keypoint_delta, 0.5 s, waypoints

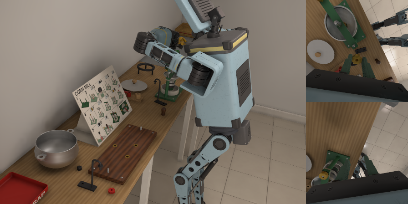R 365 840 2216, 0 100 0, 98 0 21, 42. L 175 799 1969, 1 100 -1, 41 -1 -91, 29. Base. Camera 1020, 5 47 88, 99 -10 0

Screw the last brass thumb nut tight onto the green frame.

R500500500 L512511526487500527511500475 B500500500
